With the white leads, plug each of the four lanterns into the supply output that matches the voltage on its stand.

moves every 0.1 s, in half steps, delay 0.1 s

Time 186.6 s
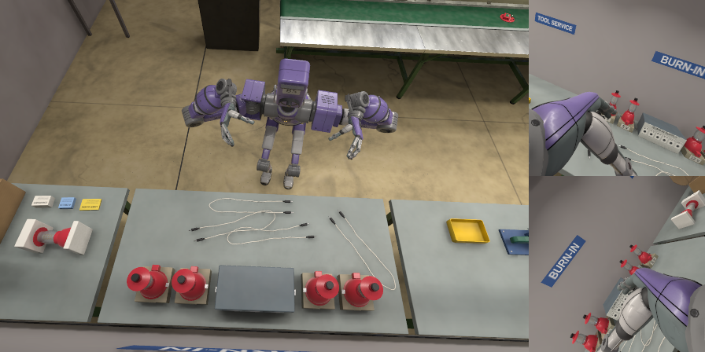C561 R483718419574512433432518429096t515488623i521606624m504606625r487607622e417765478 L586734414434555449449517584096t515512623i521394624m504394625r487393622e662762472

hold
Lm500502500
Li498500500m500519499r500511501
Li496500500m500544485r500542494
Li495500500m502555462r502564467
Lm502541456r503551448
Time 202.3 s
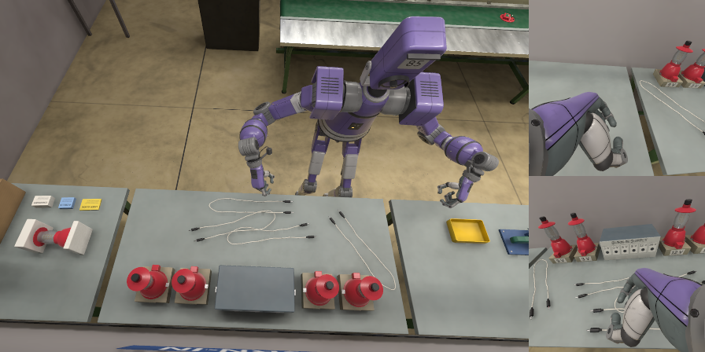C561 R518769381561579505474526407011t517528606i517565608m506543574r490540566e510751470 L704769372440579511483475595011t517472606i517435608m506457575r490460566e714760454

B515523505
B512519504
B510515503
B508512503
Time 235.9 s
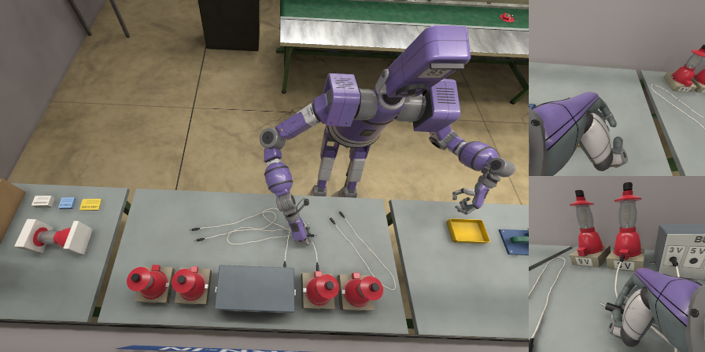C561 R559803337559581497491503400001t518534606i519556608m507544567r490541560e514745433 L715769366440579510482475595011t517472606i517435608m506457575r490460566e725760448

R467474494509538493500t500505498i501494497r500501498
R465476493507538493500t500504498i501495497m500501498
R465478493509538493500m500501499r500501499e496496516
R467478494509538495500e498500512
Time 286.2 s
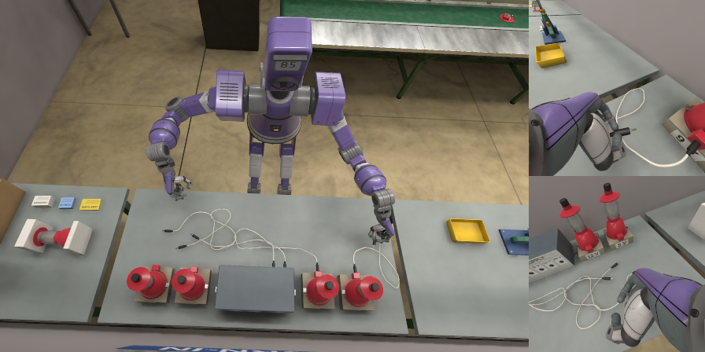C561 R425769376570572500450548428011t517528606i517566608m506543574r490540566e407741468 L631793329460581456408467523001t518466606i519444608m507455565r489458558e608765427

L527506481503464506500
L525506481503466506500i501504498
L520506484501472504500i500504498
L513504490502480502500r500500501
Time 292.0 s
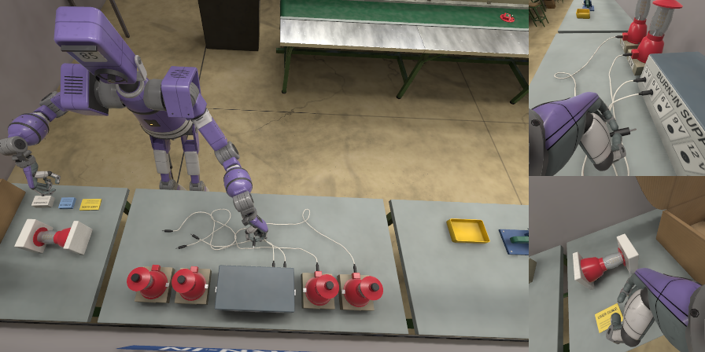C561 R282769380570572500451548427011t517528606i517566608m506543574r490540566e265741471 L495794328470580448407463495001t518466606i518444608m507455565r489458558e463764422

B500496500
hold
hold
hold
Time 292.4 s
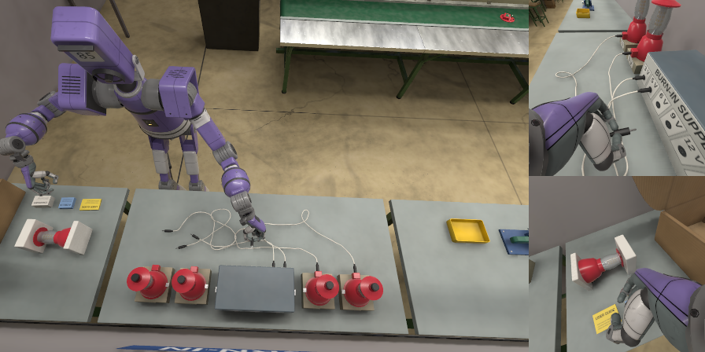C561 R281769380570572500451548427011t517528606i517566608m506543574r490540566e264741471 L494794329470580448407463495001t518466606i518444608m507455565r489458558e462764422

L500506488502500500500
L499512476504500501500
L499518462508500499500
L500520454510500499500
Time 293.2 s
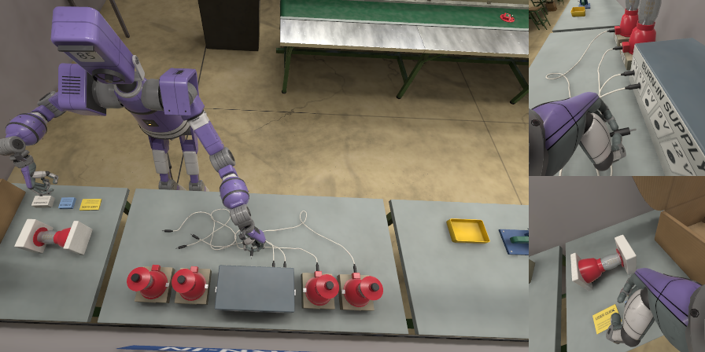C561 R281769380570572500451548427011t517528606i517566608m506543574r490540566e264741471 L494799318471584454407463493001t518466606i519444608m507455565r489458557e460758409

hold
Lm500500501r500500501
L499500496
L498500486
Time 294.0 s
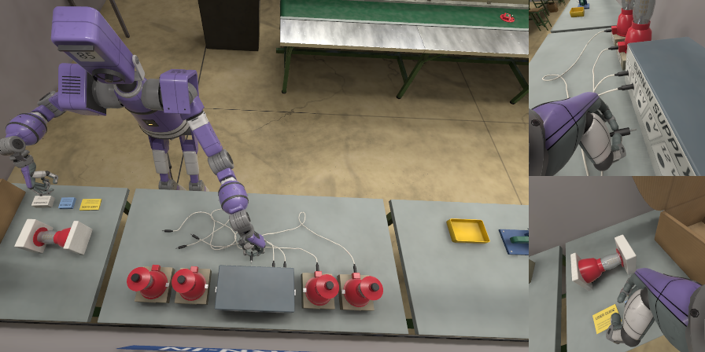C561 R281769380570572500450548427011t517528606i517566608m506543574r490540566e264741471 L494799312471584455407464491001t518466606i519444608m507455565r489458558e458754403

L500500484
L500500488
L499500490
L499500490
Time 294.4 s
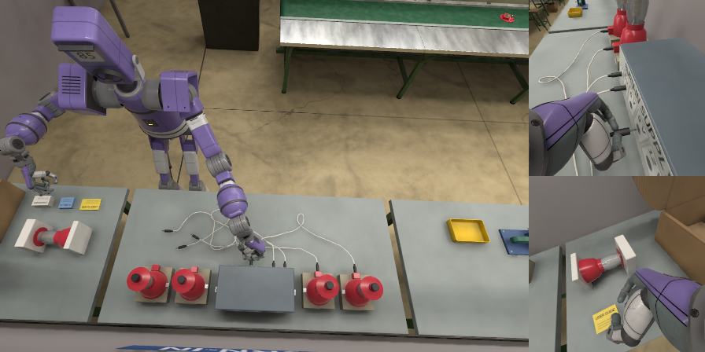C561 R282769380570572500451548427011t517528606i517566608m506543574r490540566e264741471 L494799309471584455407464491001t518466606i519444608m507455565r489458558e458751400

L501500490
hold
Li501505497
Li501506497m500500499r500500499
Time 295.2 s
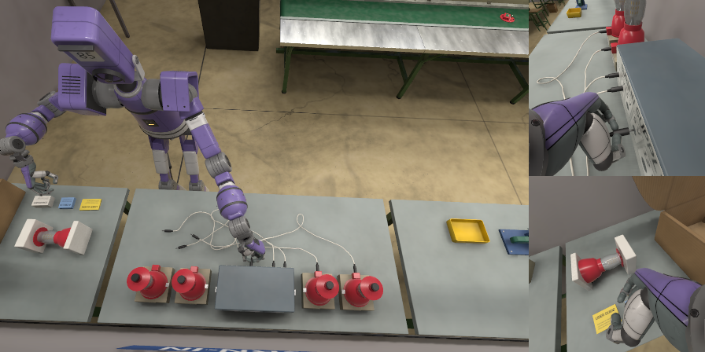C561 R281769380570572500451548427011t517528606i517566608m506543574r490540566e264741471 L494799308471584455407464492001t517466606i520444608m507455564r489457557e457750399

L499500494t504472481i505525479m500500499r501500500
L499500492t505472480i506526478r500500499
L500500488502496500500r500499498
L500500488504494501500t505473481i507527477
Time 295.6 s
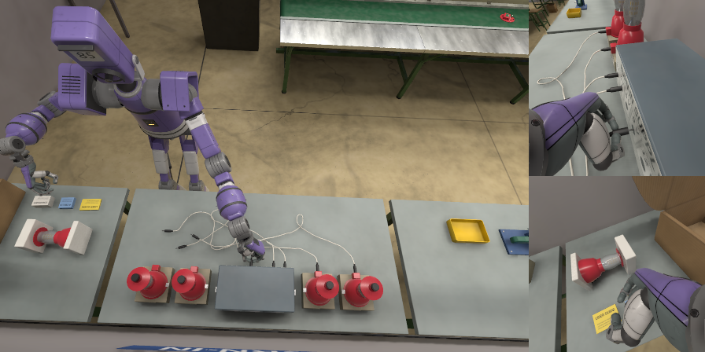C561 R281769380570572500451548427011t517528606i517566608m506543574r490540566e264741471 L493799307471584455407464492000t516464606i518443609m507455564r490457557e457749397

L500500488504492501500i507527476
L500500488502492500500
L500500484502492500500
L498500482504492501500
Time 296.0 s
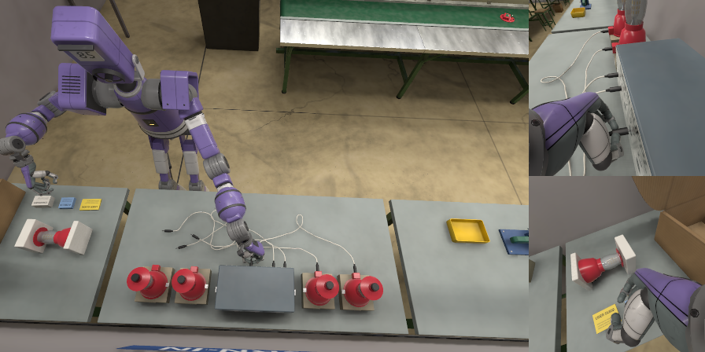C561 R281769380570572500451548427011t517528606i517566608m506543574r490540566e264741471 L493799306473585455408464486000t515464606i518443609m507455563r490456556e456746394

L498500482504492501500
L500500484504492499500
L500498484t508475483i507528475m500499499
L498498484500496500500t508474481i507527476
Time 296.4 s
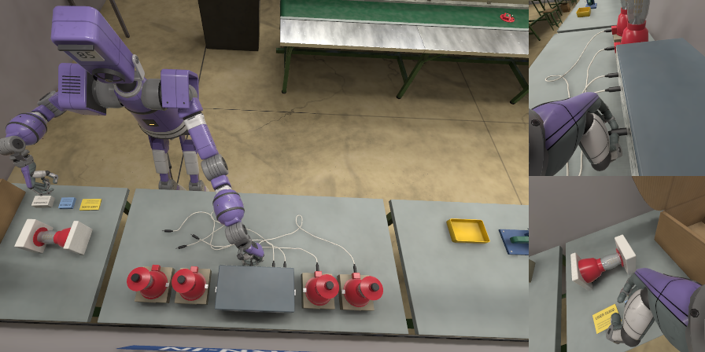C561 R281769380570572500451548427011t517528606i517566608m506543574r490540566e264741471 L493799304476587456409465480000t513463605i518442609m507455563r490456556e455743390

hold
L500498484
hold
hold
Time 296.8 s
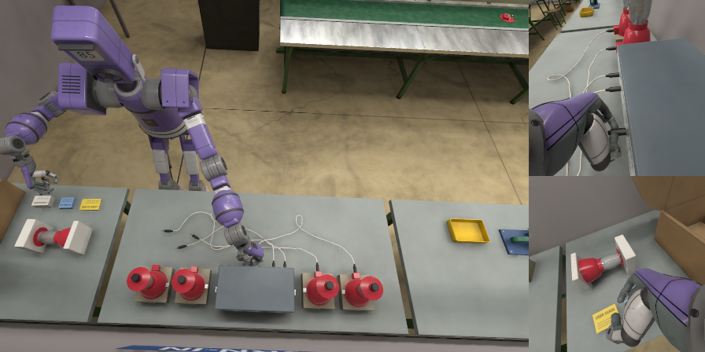C561 R281769380570572500451548427011t517528606i517566608m506543574r490540566e264741471 L493799304476587456409464479000t513463604i518442609m507455563r490456556e455742390

L501500490496508499500
L504502497494514499500
L504502502494514501500
L505502505496512501500
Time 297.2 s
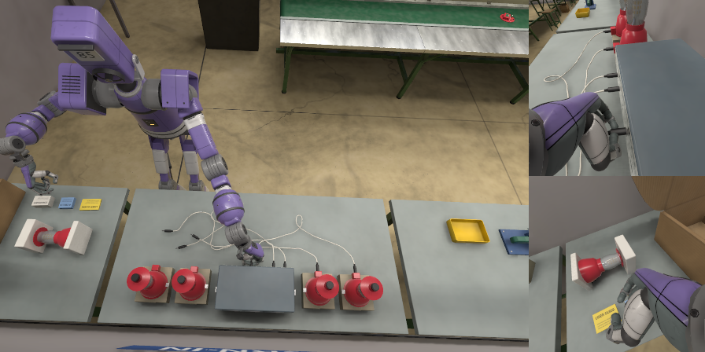C561 R281769380570572500451548427011t517528606i517566608m506543574r490540566e264741471 L493799304474585455408464486000t513463605i518442609m507455563r490456556e456746393

L504502501
L502502496500500500500
hold
L503502494
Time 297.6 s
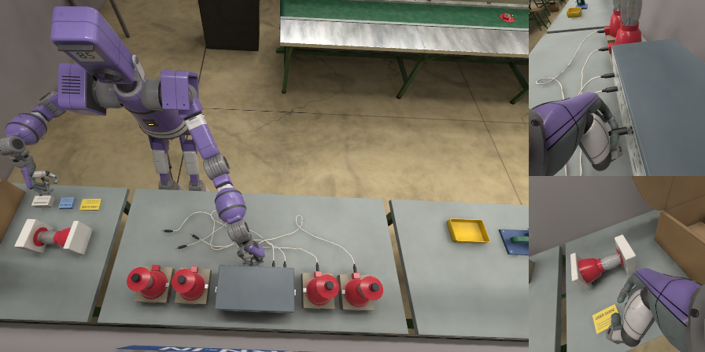C561 R281769380570572500451548427011t517528606i517566608m506543574r490540566e264741471 L493799304472585455407464490000t515463605i518442609m507455563r490456556e456747394

hold
L502502496
hold
hold
L504500497t505480487i505522484
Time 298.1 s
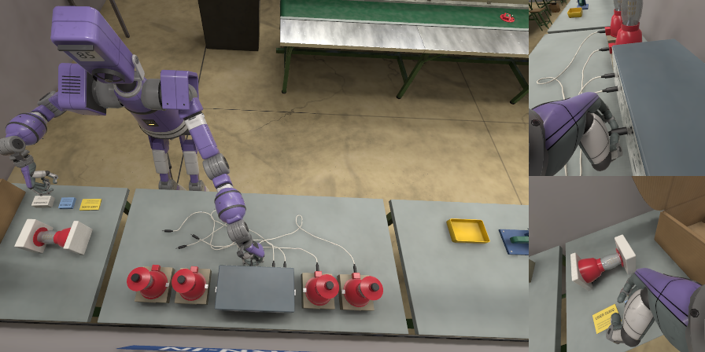C561 R281769380570572500451548427011t517528606i517566608m506543574r490540566e264741471 L493799304472585455407464490000t514463605i518443609m507455563r490456556e456746394

L504496499t502493496i502509495
L507484505t500501500i500499500
L512470516500502500500t500501500
L516456534498508498500t500502499i499498499
L511456552496518498500t501505500i499494499m500501503r500501503
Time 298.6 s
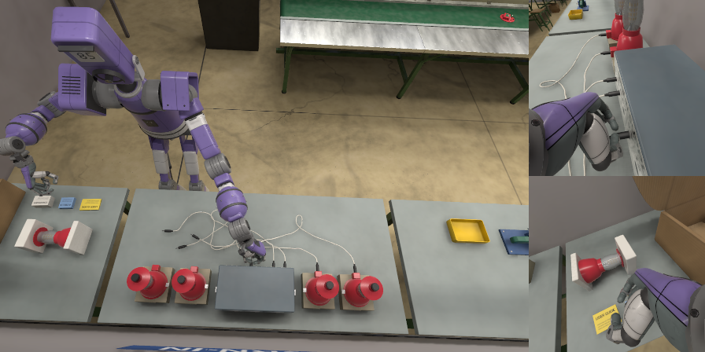C561 R281769380570572500451548427011t517528606i517566608m506543574r490540566e264741471 L495794307471585455407464492001t515464605i518442609m507455563r490456556e458749398

L504462559492526497500t502508501i499492499m500502507r500502506
L493470556491532495500t502506501m500502507r500503507
L474482547491536495500m500501507r500502506e523536574
L455494535491536495500m500500505r500501504e514530562
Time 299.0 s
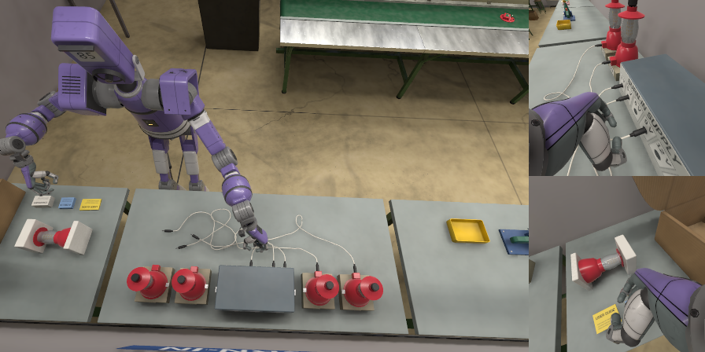C561 R282769380570572500451548427011t517528606i517566608m506543574r490540566e264741471 L494787319465583457406468513011t516471606i517434608m507457570r490460563e464758413

L439504522491536495500i500501500
L428508513491538495500t501500500
L424512508491536495500m500500501r500500501
L426512509491536495500
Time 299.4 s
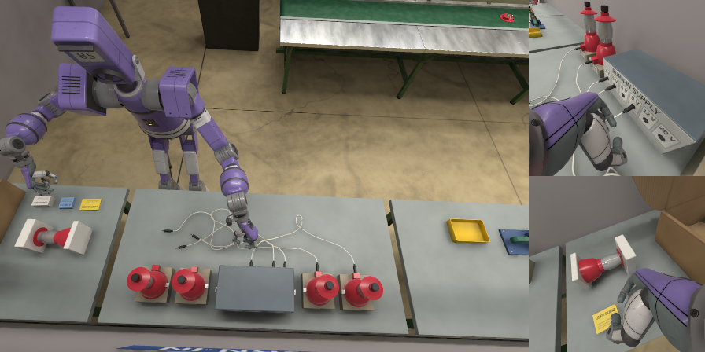C561 R281769380570572500451548427011t517528606i517566608m506543574r490540566e264741471 L480788322458582461412474539011t517471606i517435608m507457573r490460565e463763423

L426512511490536497500
L424512510488536496500
L426512509489536494500
L426510509491536495500
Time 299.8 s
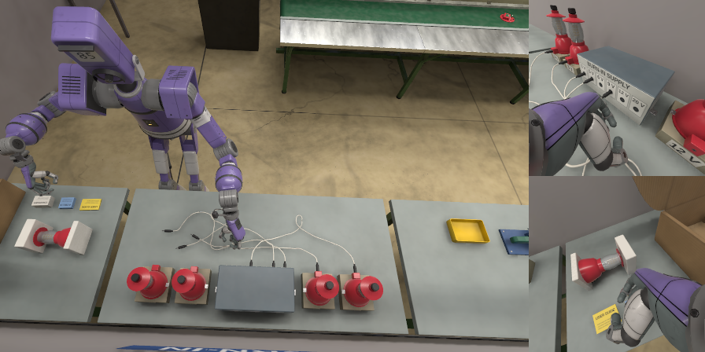C561 R281769380570572500451548427011t517528606i517566608m506543574r490540566e264741471 L464791325452581466424481562011t518471606i517435608m507457574r490460566e461767429

L426510509491536495500
L424512508489536494500
L424510508489536494500
L426510509491534495500
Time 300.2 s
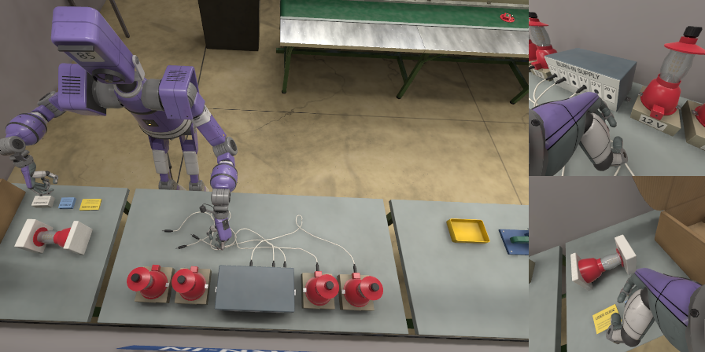C561 R281769380570572500451548427011t517528606i517566608m506543574r490540566e264741471 L448793327448581473441489580011t518471606i517435608m507457574r490460566e460768433

L426512509491536495500
L424514508490536497500
L425524504490534497500
L431536501492528497500
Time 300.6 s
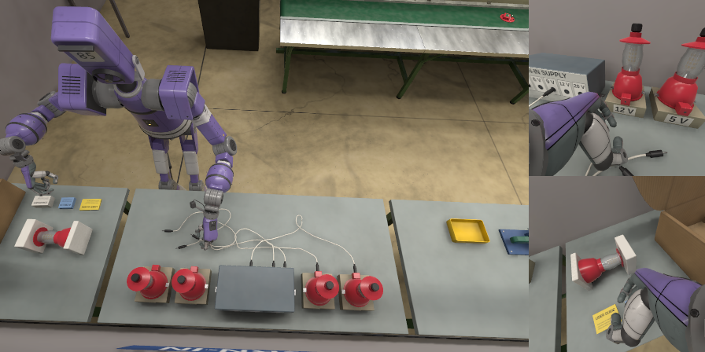C561 R282769380570572500451548427011t517528606i517566608m506543574r490540566e264741471 L433796329445582481463497593011t518471606i517435608m507457574r490460566e459769434

L450538498494518497500
L466532496496510498500
L486518496
L496506498500502500500
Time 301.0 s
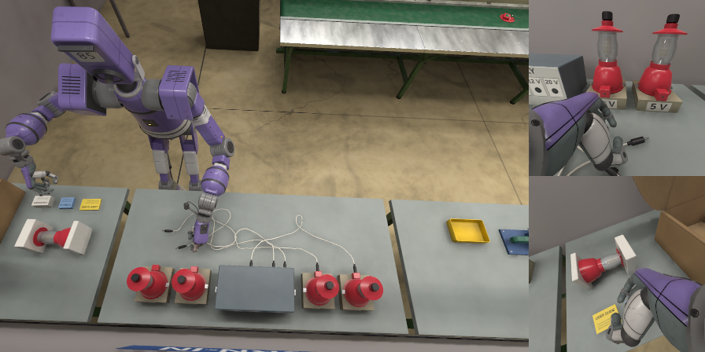C561 R281769380570572500451548427011t517528606i517566608m506543574r490540566e264741471 L425802328445582484472500596011t518471606i517435608m507457574r490460566e457770433

hold
L500500500
L498502500
L490508499
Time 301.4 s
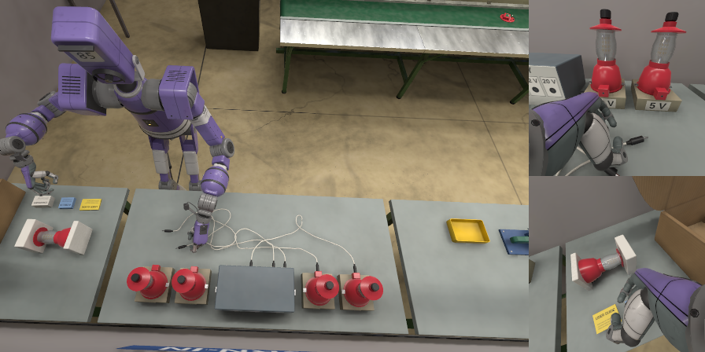C561 R281769380570572500451548427011t517528606i517566608m506543574r490540566e264741471 L425803328445582484472500596011t518471606i517435608m507457574r490460566e457770433

L483516494
L471524490
L465530489
L467532492
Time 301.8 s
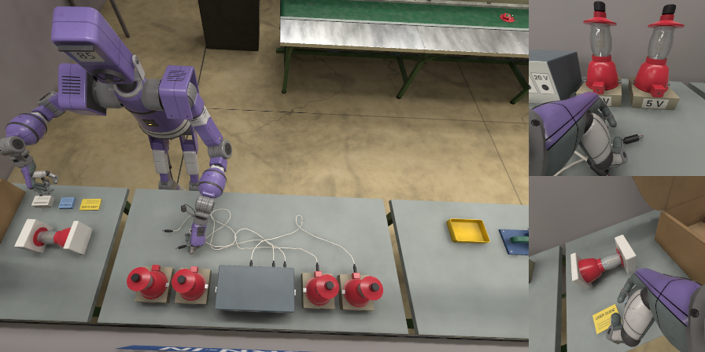C561 R281769380570572500450548427011t517528606i517566608m506543574r490540566e264741471 L419808326445582484472500596011t518471606i517435608m507457574r490460566e452772432

L475530493
L482524496
L490518499
L494510499
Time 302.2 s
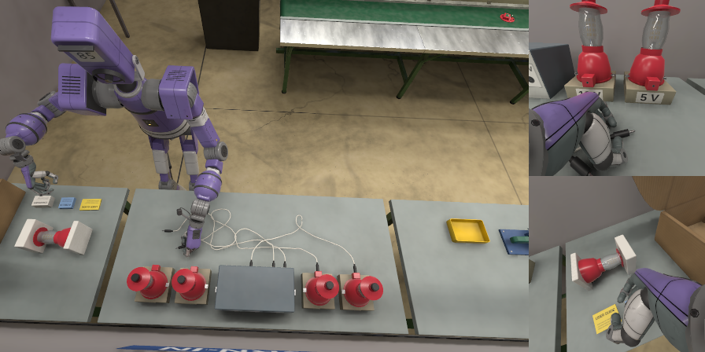C561 R281769380570572500451548427011t517528606i517566608m506543574r490540566e264741471 L416812325445582484472500596011t518471606i517435608m507457574r490460566e449773431

hold
hold
hold
Lt500496501i501506500
hold
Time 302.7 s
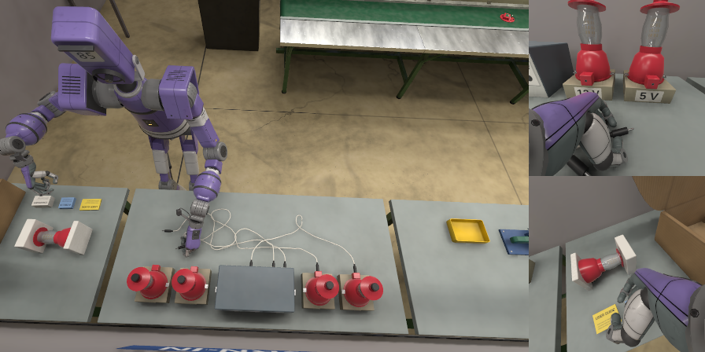C561 R281769380570572500451548427011t517528606i517566608m506543574r490540566e264741471 L415813325445582484472500596011t518471606i517435608m507457574r490460566e448773431

Lt500496500i501506499
Lt500497500i501506500
Li501505500
Lt500498500i500505500
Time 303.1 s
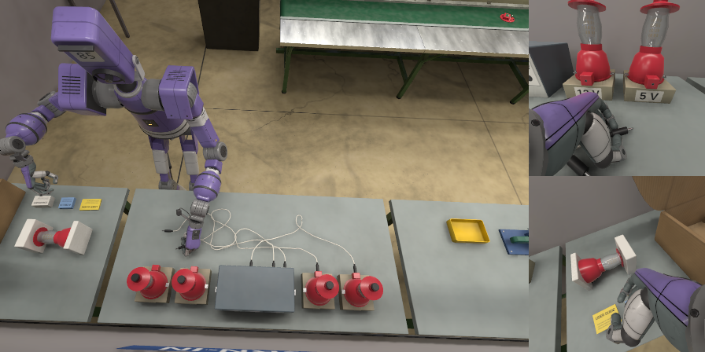C561 R281769380570572500451548427011t517528606i517566608m506543574r490540566e264741471 L415813325445582484472500596002t518467607i519443608m507457574r490460566e448773431

Lt500499498i500503498
Lt501495497i501506497m500500498r500500498
Lt501493496i502508495m500500497r500500497
Lm500500497
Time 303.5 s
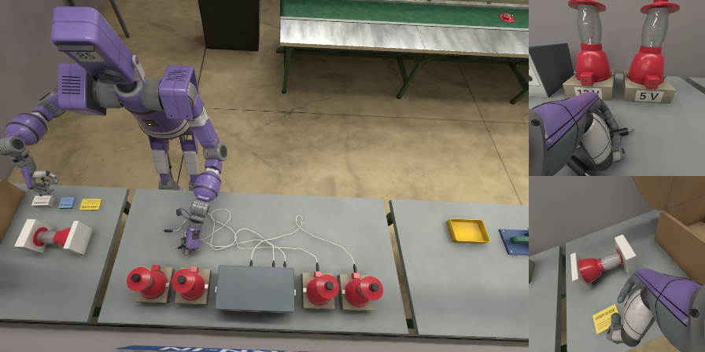C561 R281769380570572500451548427011t517528606i517566608m506543574r490540566e264741471 L415813325445582484472500596001t518466606i519444608m507457573r490460565e448773431

L500492500500496500500t500493497m500500497r500500497
L502474500500490500500t500495498i500506497m500500497r500500497
L508458503500482500500t500497499i500504498m500500497
L521448509502472500500m500500497r500499497
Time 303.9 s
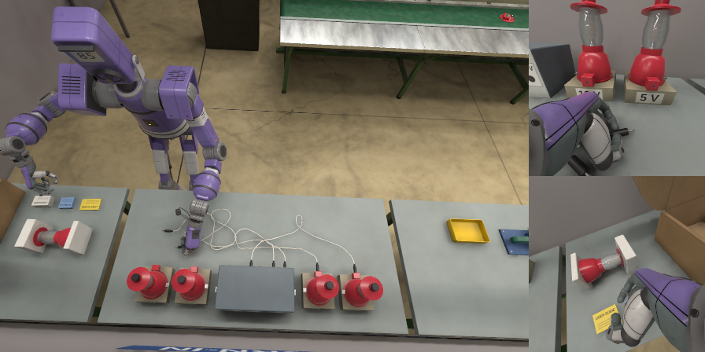C561 R282769380570572500451548427011t517528606i517566608m506543574r490540566e264741471 L416809325446582481468500595001t517466606i519444608m507457569r490460561e447774432

L536450515502464500500m500500497
L552456517502460500500t501496498i501505497r500499498
L558466520502460500500t501495498i501506497m500499498r500499498
L560470520502460500500t501495497m500499498e489506521
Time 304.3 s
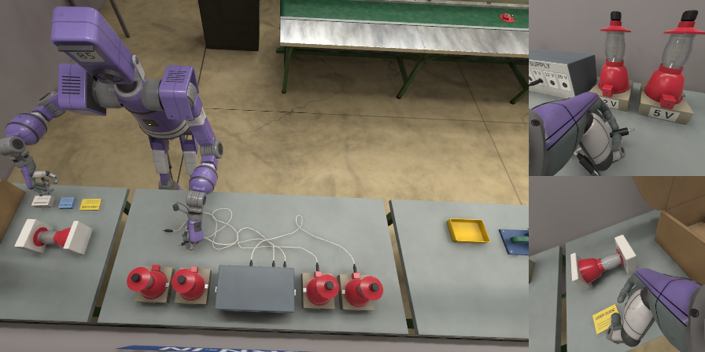C561 R281769380570572500451548427011t517528606i517566608m506543574r490540566e264741471 L424800328452582469445499583001t518466606i519444608m507457566r490459558e441776437

L560470520502460498500t500494497i501507496r500499498e508500515
L562470520504460499500t500493496i501508495m500499498e507498509
L564472518504460499500t500494497i501507496r500499499e496500503
L567476515502460500500t500496498i501505497e492502499
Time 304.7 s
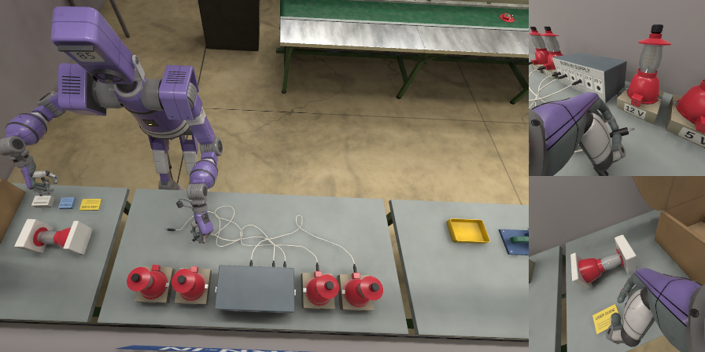C561 R282769380570572500451548427011t517528606i517566608m506543574r490540566e264741471 L437794332462583459424497565001t517466606i518444608m507455563r490457556e442776440

L569484511502460500500i501506497e501500492
L576488506502460498500t500497498i501505497m500500501e500498486
L585494499502460498500r500501501e499496478
L592506494502458498500m500501502e498496471
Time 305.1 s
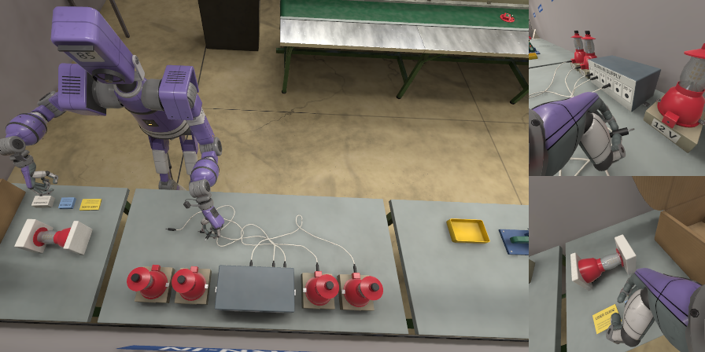C561 R282769380570572500451548427011t517528606i517566608m506543574r490540566e264741471 L453790333476584451409497540001t517466606i519444608m507455563r490457556e442776437

L596516488504460499500
L601522483504462499500r500500501
L597526470502464500500t500496498i501506497
L580532456500468500500t500495497i501507496m500499499r500499499
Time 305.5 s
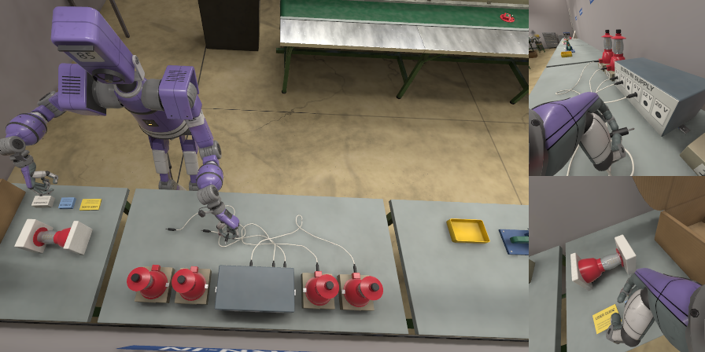C561 R281769380570572500451548427011t517528606i517566608m506543574r490540566e264741471 L474794330490585448401496513001t517466606i519444608m507456565r490458557e442774429

L551528450500478498500t500494497
L525522451500486498500t500493496i501508495m500499498
L504512466t500492496i502509495
L498504484
